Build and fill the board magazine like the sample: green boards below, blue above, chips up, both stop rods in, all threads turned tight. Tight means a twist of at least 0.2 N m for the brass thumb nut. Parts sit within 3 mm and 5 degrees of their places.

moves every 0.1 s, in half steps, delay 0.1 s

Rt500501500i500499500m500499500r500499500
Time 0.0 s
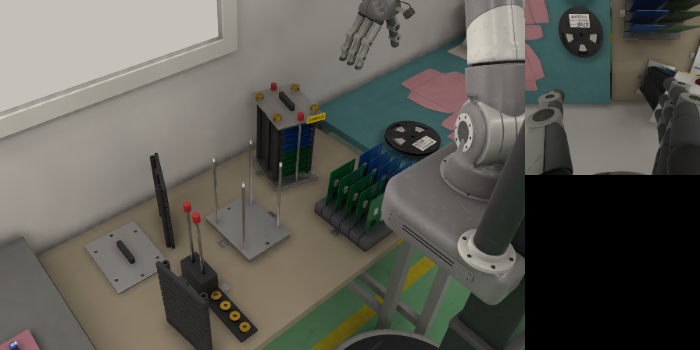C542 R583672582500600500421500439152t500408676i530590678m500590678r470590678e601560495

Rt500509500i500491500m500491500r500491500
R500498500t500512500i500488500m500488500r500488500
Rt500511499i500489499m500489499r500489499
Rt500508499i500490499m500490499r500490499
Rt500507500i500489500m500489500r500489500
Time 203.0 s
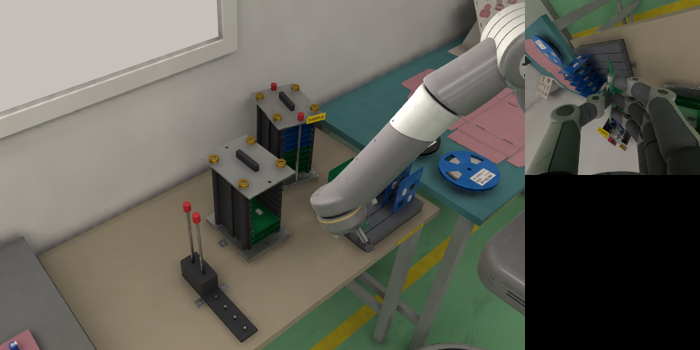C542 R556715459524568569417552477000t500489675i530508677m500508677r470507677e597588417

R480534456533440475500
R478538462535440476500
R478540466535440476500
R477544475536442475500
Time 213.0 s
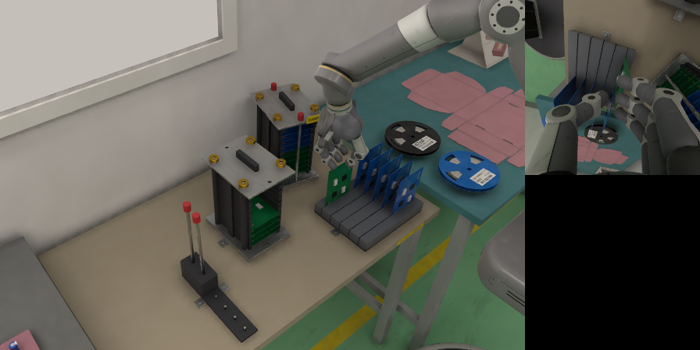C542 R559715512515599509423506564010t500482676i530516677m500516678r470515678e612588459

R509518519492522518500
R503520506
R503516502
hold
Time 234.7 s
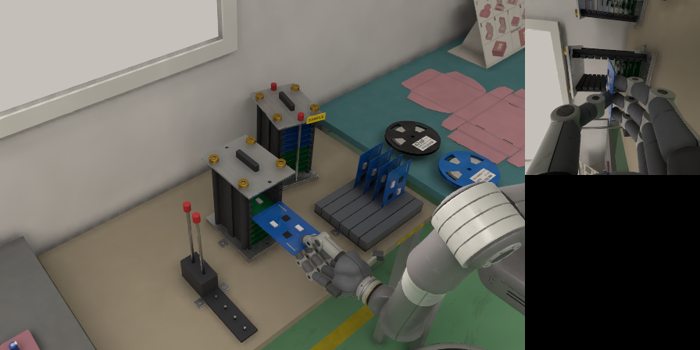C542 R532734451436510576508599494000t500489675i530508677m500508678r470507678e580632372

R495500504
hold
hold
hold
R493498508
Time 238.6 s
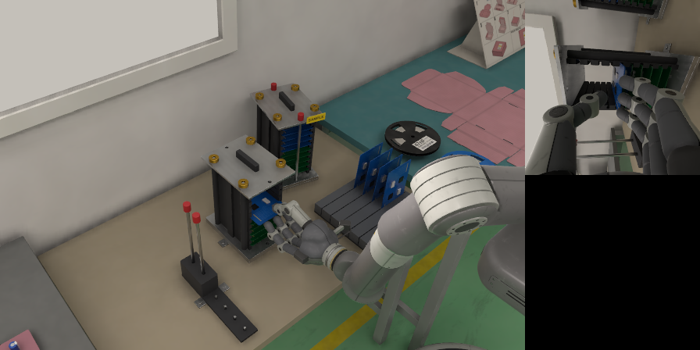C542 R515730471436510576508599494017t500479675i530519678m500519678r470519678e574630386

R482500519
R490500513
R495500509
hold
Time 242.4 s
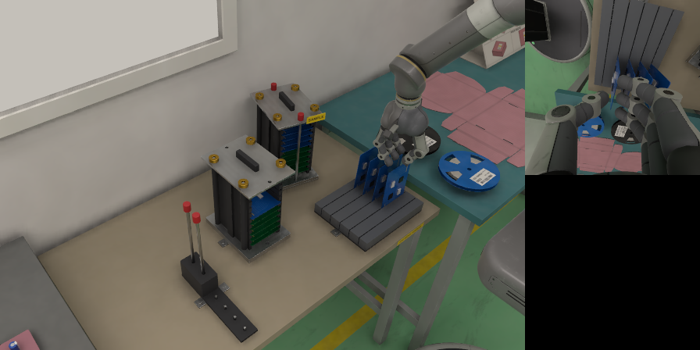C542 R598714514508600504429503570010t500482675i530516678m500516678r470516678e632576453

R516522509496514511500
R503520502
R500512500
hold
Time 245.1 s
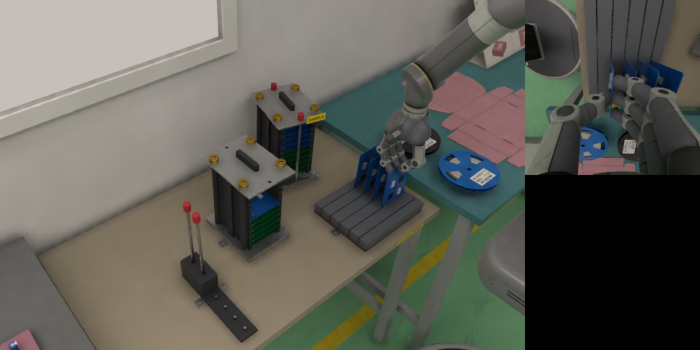C542 R599726517500600501436499577000t500489675i530508676m500508676r470508677e633580463

R495452488501494494500i500491496
R490450469506482485500
R481460445512468475500e490478441
R474470425517456466500e481482438
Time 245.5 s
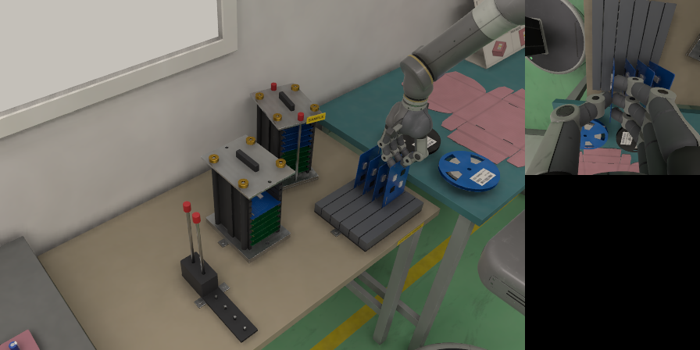C542 R599717514505600503431501572000t500489675i530508677m500508677r470507677e634577456

R471476418522452462500
R469482415523450460500
R465486413523446460500
R464488414524444459500
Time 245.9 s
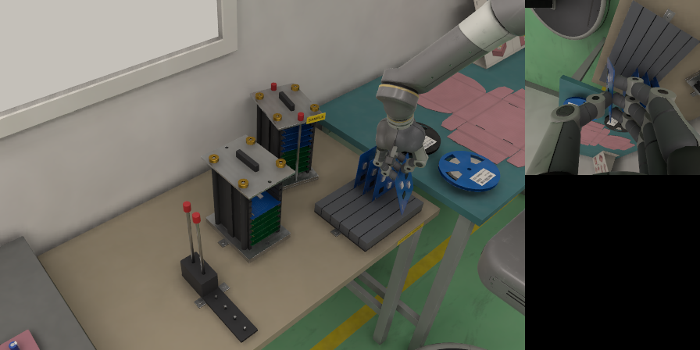C542 R593711497526594524412513545000t500489675i530508677m500508677r470508677e629574442

R462492418525442461500
R460498421525442461500
R458502425524442463500
R456506428526442464500
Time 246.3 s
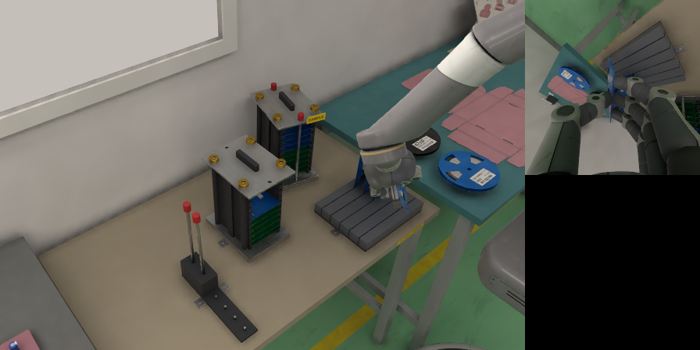C542 R585709480535577554407536509000t500489675i530508677m500508677r470508677e618576432

R455508434527442465500
R453512438527442465500
R452518444528442468500
R450522447530442469500
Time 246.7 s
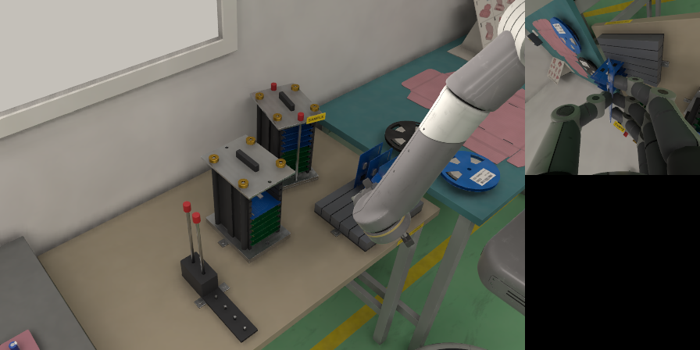C542 R574710466522555581423561479000t500489675i530508677m500508677r470508677e603584419

R448524451530440469500
R446526454530440469500
R445530459532442470500
R441534466533444471500
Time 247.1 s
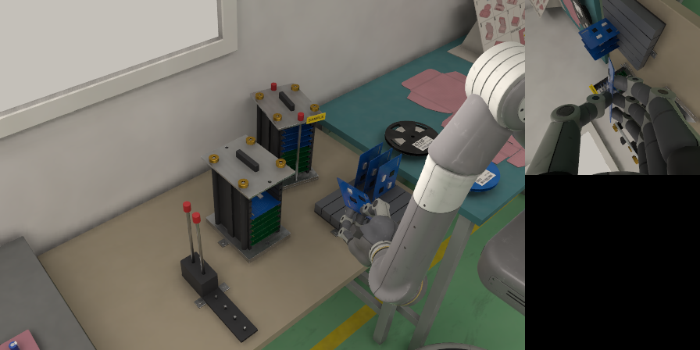C542 R562715455492533594454582467000t500489675i530508677m500508677r470508677e590597402

R438538471533444471500r500489495
R436540474533442471500
R437540477535444472500
R442536485531452474500
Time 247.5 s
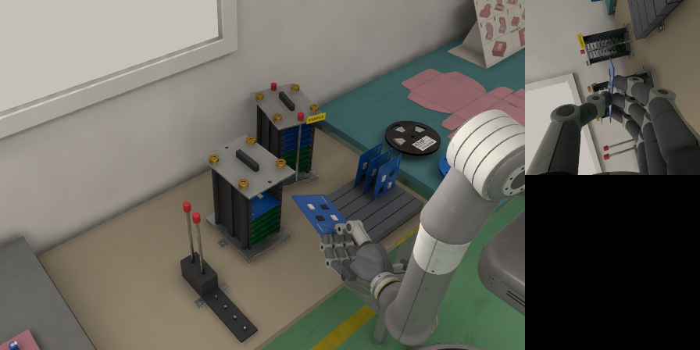C542 R547723447457515589487596477000t500489675i530508677m500508677r470507677e583613384

R454528499520466482500
R468516511511480490500
R481508517
R488502512
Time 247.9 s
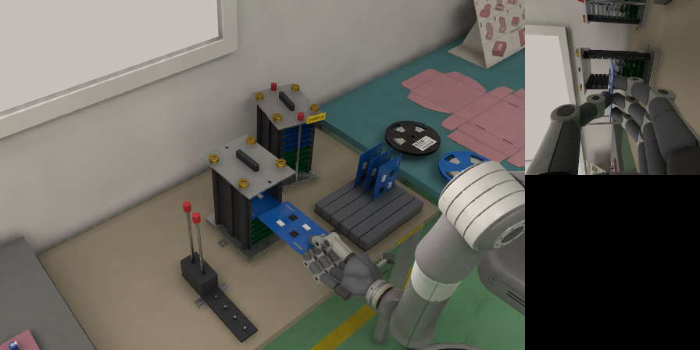C542 R536729446436509577505600493000t500489675i530508677m500508677r470507677e581626375

hold
R500500504
hold
hold
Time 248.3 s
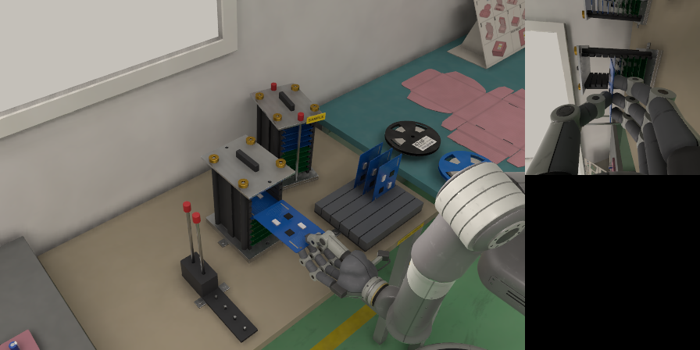C542 R534729447436509576506600493000t500489675i530508677m500508677r470507677e580626376

R500500504503500502500
R499502506508500502500
R496502507
R493500508503500502500
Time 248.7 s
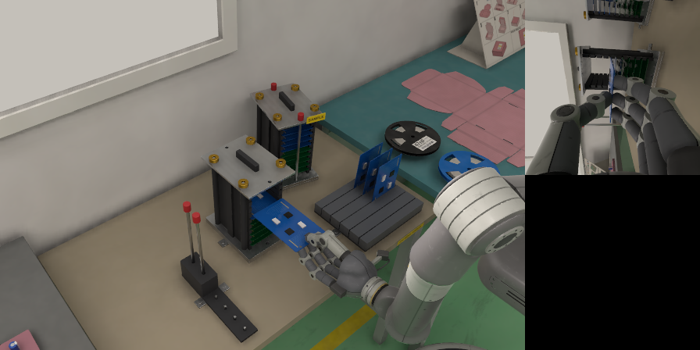C542 R534730448436506576505600496000t500489675i530508677m500508677r470507677e580629375

R494500510
R492500509
R492500509
R495500509
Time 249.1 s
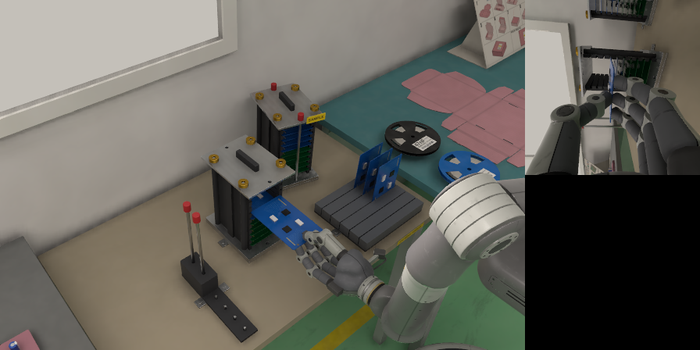C542 R532730450436504576504600498000t500489675i530508677m500508677r470507677e579630375

R497498505
hold
hold
hold
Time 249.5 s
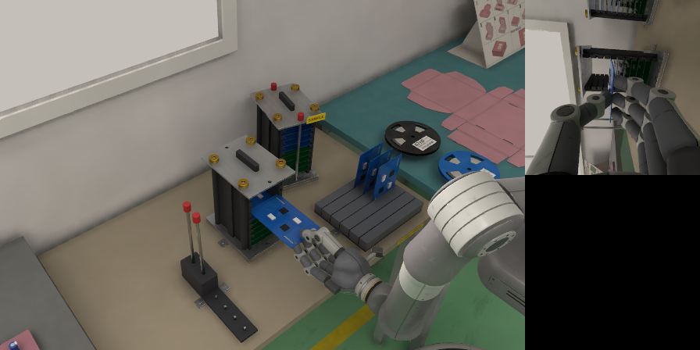C542 R531729451436505576504600497000t500489675i530508677m500508677r470507677e579630376

R495500509
R484500519
R473500531
R464500542e483500534
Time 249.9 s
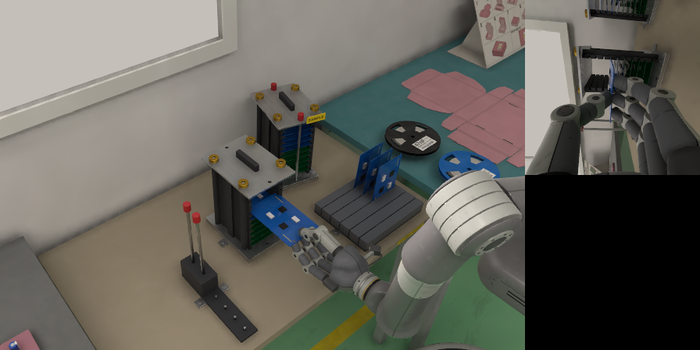C542 R530730453436504576504600498000t500489675i530508677m500508677r470507677e578630377

R459500550
R456500555t500519491i500490496m500492498r500489495
R460500548
R469498537
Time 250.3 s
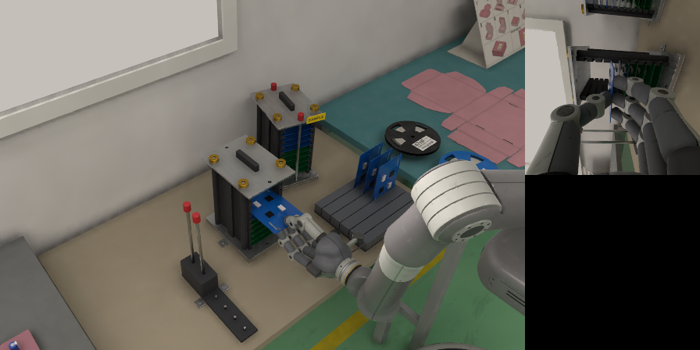C542 R521730464436504577504600498000t500489675i530508677m500508677r470507677e574632384

R480498523
R490500513t500515493i500492497m500494497r500491496
R497500505t500505498i500497499m500498499r500497499
R499500502t500499500i500501500m500501500r500501500
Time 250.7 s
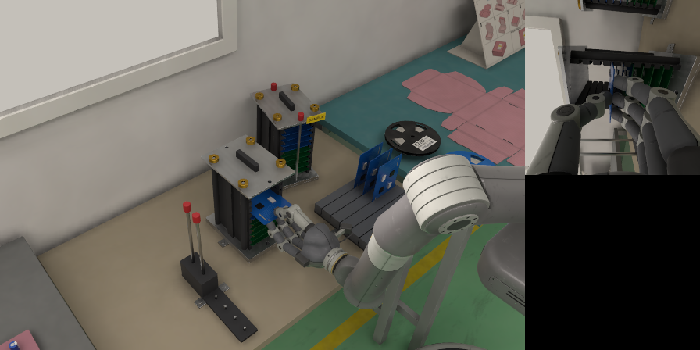C542 R516730470436504577504600498000t500488675i530508677m500508677r470507677e572633388

Rt500498500i500502500m500502500r500502500
Rt500497500i500503500m500503500r500503500
Rt500496500i500504500m500504500r500504500
Rt500493500i500507500m500508500r500508500
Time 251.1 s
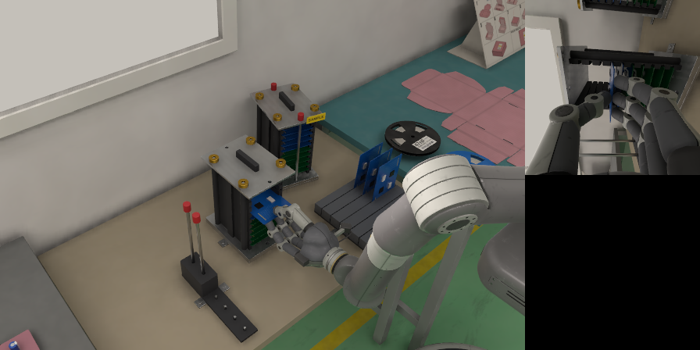C542 R516730470436504576504600498001t500486676i530511677m500510677r470510677e572633388

Ri500507500r500508500
Rm500505501r500506501
Ri500503501m500503501
hold
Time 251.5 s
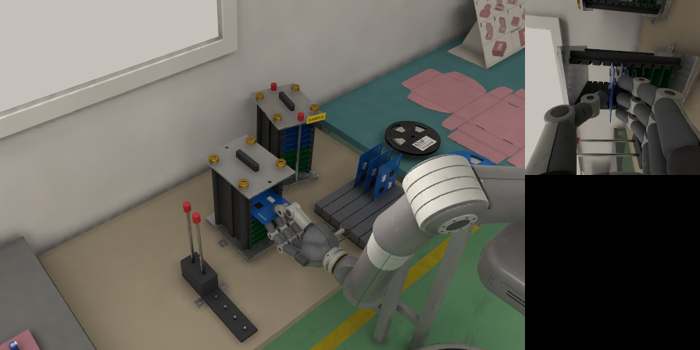C542 R516730470436504576504600498014t500480676i530518677m500517678r470518677e572633388

hold
R509500489
R518498481
R521496475
R520492477
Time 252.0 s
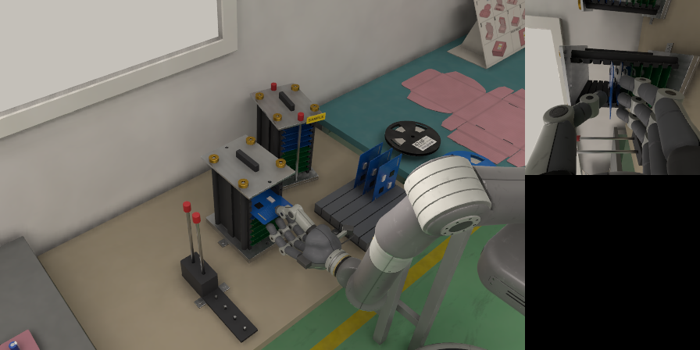C542 R518729468436504576504600498016t500479676i530519678m500519678r470519678e573632387

R512482484
R504474493
R493480508
R483492520
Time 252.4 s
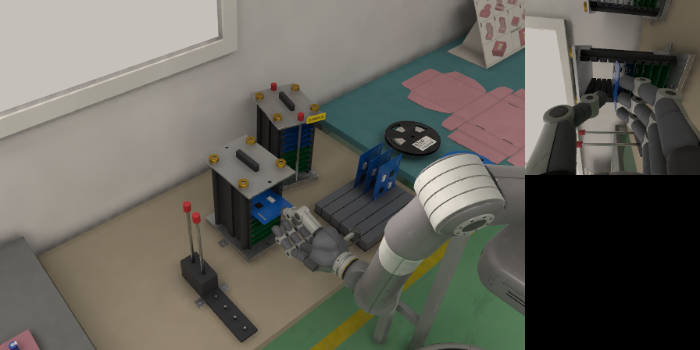C542 R520726464436505576504600497016t500479676i530519678m500519678r470519678e575628384

R476498530
R471498534
R474498533
R478500529
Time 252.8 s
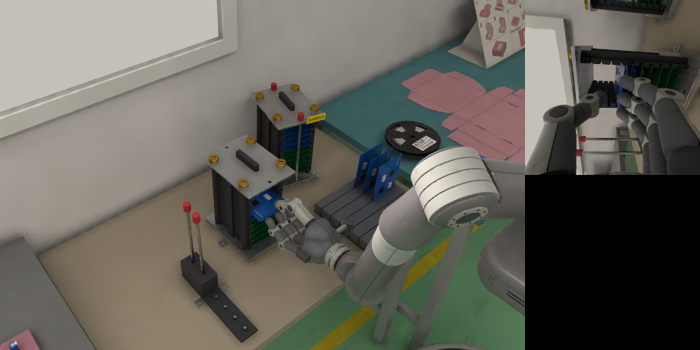C542 R515725470436504576504600498016t500479676i530519678m500519678r470519678e574628388

R483502520
R487500514
R493500508
R497500505
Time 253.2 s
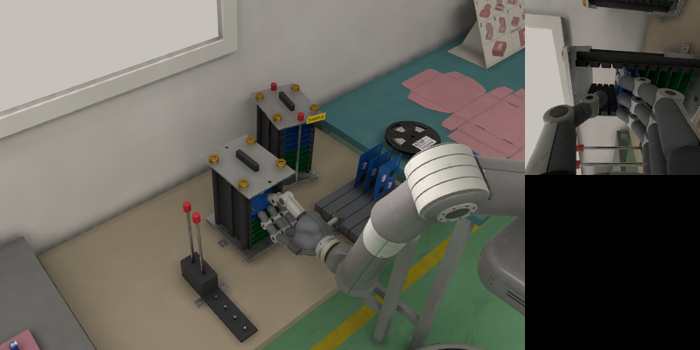C542 R511725475436504576504600498016t500479676i530519678m500519678r470519678e572629391

Re498494511
hold
hold
hold
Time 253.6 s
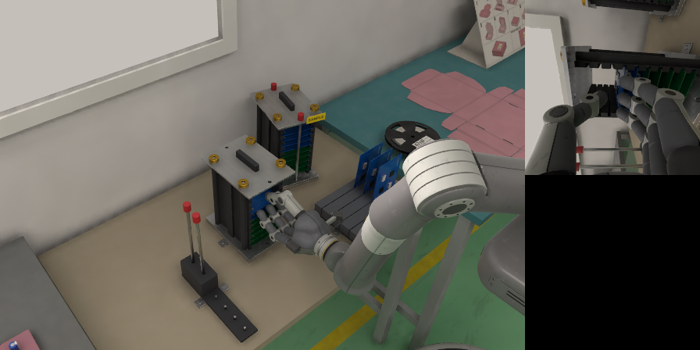C542 R511725475436505576504600497016t500479676i530519678m500519678r470519678e572629393

R512498488
R523496476498500499500
R540490468495506501500
R552484470489516507500t500503500i500497500m500497500r500497500
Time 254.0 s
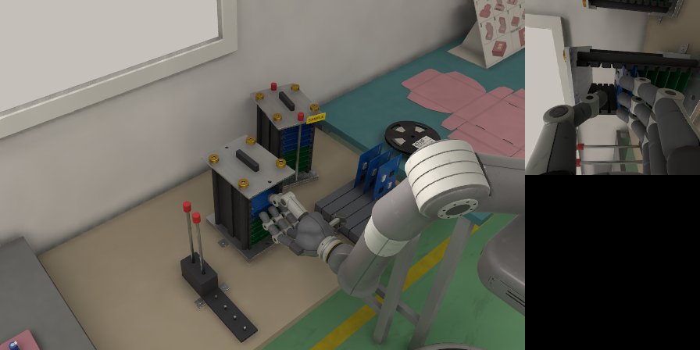C542 R513725473436505576504600497016t500479676i530519678m500519678r470519678e573627391

R560478496479530513500t500504499i500497499m500497499r500498499
R566474525467546520500t500502500i500497500m500498500r500498500
R570472543463554524500t500504498i500497499m500497499r500497499
R570470548463558524500t500499500i500501500m500501500r500501500
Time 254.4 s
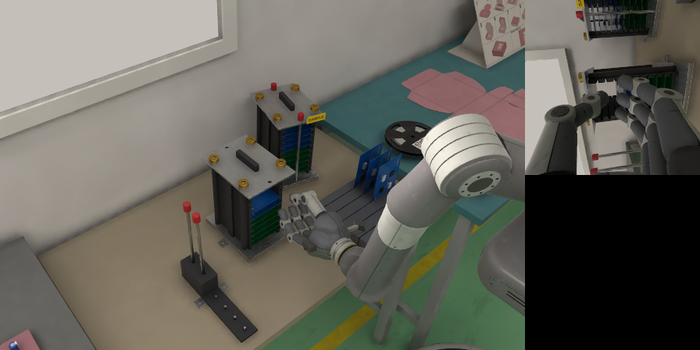C542 R527720471452513587492598481011t500482675i530517678m500516678r470517678e578616395

R568470547463558524500t500500501i500501500m500500501r500500501
R567474548462560526500i500501500m500501500
R566478550463562527500
R564478549468562527500r500499500
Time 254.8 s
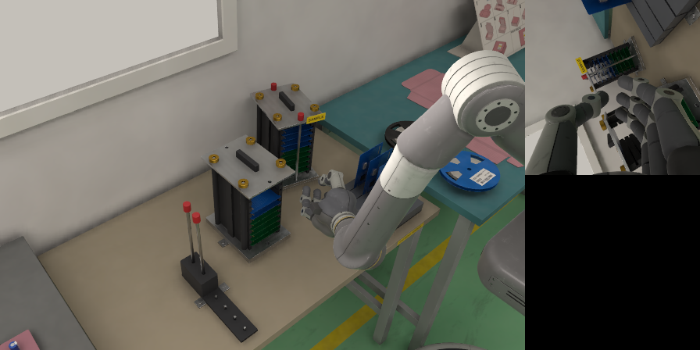C542 R543715482488533594462586465011t500482676i530517678m500516678r470517679e586600412

R561480550470564527500
R561484550470564527500
R559486550471564529500
R559488550473564531500
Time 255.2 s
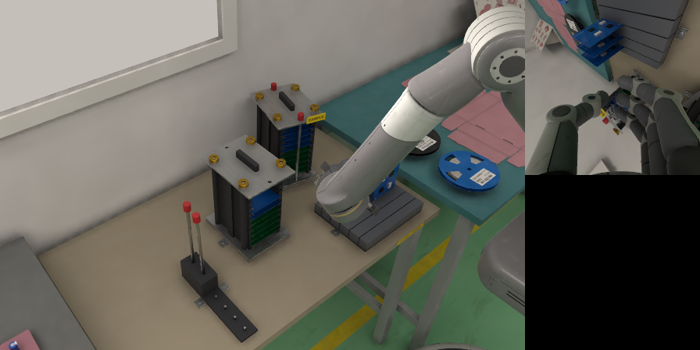C542 R557711492520554581431567472011t500482676i530516678m500516678r470516679e595590427

R559492550475562532500
R557494549476562533500
R557496549478562534500
R555498548480560535500
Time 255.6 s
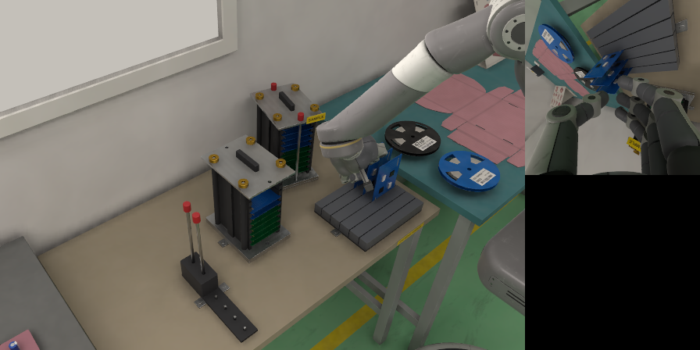C542 R571710502538575555410545501011t500482676i530516678m500516678r470516679e606584440

R555502548479560536500
R553504547480558539500
R554508546480556542500
R554510543482556543500
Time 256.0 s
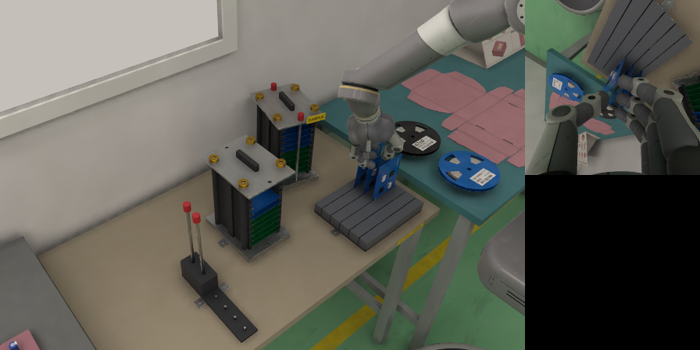C542 R582711512532591525410522538011t500482676i530516678m500516678r470516679e618581450

R550512541483554541500
R547516539484550539500
R535522527487536530500
R521524515492520518500
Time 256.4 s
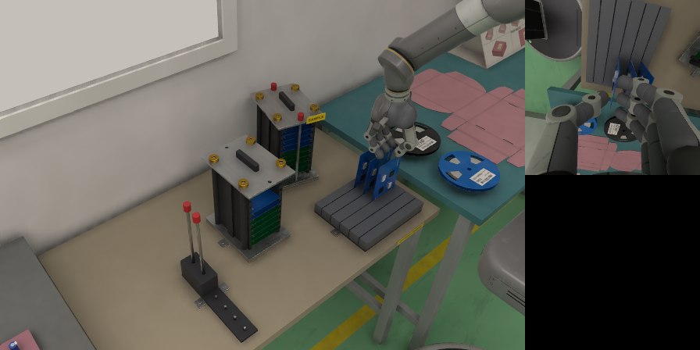C542 R593714520508600504429503570011t500482676i530516678m500516678r470516679e631579459

R507522504498508508500
R500516500
R500508500500500500500
hold
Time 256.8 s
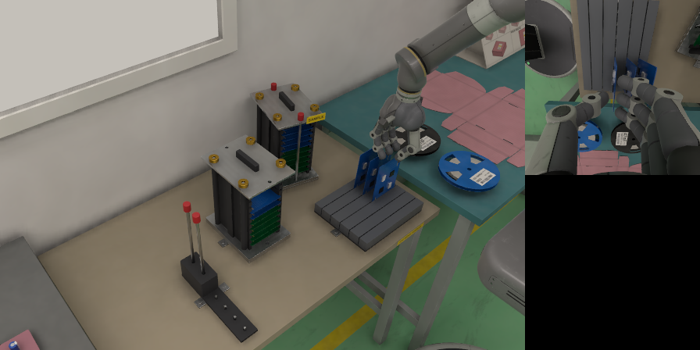C542 R595718522500600500436500577011t500482676i530516678m500516678r470516679e634580463

hold
hold
R495512501
R493526505
